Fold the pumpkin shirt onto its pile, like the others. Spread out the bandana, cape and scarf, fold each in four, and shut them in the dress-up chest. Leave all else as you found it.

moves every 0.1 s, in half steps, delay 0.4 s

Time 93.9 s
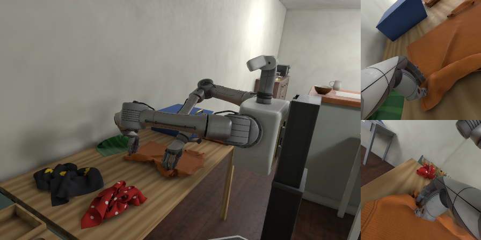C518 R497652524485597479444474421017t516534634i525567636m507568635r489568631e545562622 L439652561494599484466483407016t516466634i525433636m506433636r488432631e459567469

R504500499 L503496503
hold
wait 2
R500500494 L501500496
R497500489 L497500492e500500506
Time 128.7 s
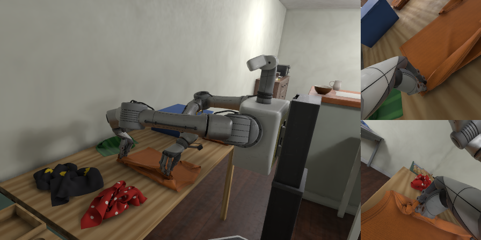C518 R492646503474592469441460430000t517540634i526554636m507555636r489551632e540581616 L429650544479594475439467428000t517457635i526444636m503446635r488449632e459566466

Rt506544476 Lt507454474
Rt506543476 Lt507454474
Rt506543476 Lt507454474
R501498496t506543476 L500498500t507454474
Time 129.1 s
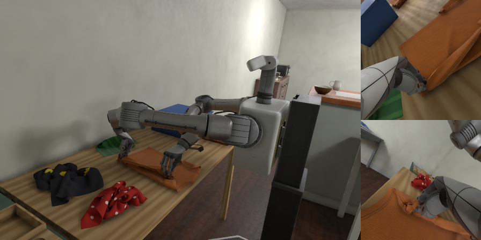C518 R493648504473591468441458431000t517540634i526554636m507555636r489551632e543586618 L430650544478594474439466428000t517457635i526444636m503446635r488449632e459566467

R501498490t506543476 Lt507454474
R501496490t506543476 L500498500t507454474
R501496490t506543476 L500496500t507454474
R501496490t506543476 L500496500t507454474
R501498490t506543476 L500496500t507454474
R501498490t506543476 L499496501t507454474
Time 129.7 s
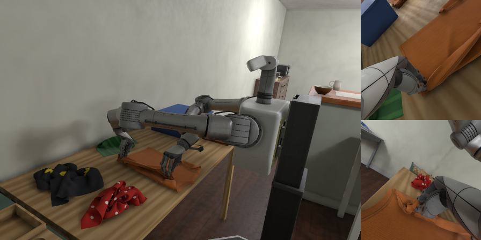C518 R493648503473591468442458431000t517540634i526554636m507555636r489551632e542586617 L429650544478594474439466428000t517457635i526444636m503446635r488449632e459566467

R501498490t506543476 Lt507454474
Rt506543476 L500498500t507454474
Rt506544476 Lt507454474
Rt506544476 Lt507454474
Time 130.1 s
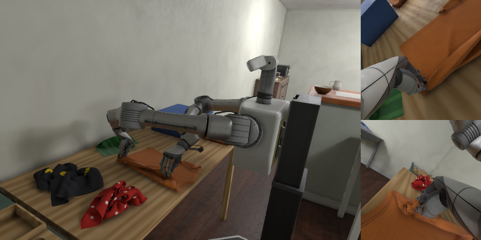C518 R493647501473591468441458431000t517540634i526554636m507555636r489551632e541587616 L429649544478594474439466428000t517457635i526444636m503446635r488449632e459566467

R503498500t506543476 Lt507454474
Rt506542478i492475487m499485492r500501500 Lt506456475i492526487r500499500
Rt503526488i496490495m500498496r500510501 Lt503473487i496512495m502502497r500491501
Rt498497498i500516501m501519499r500523502 Lt498507498i499487500m502482501r500476502
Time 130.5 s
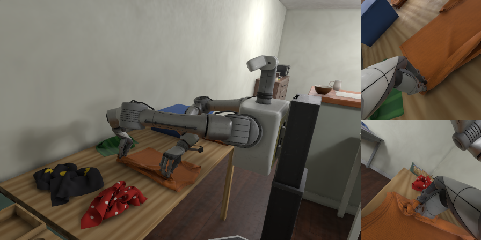C518 R493647500473591468441458431000t517540634i526554636m507555636r489551632e540587615 L428649544478594474439466428000t517457635i526444636m503446635r488449632e459566467

Rt496475500i500526500m501534501r500534501 Lt496527499i499474500m501467501r500463501
Rt495469501i499526500m500528500r500524499 Lt495534499i500471498m502471500r500474499
Rt496477501i498521499r500510498 Lt496525499i499479498r500488498
Rt499493500i499509499m500503499r500505498 Lt499509500i499492499r500497498
Lt500500501m500499500
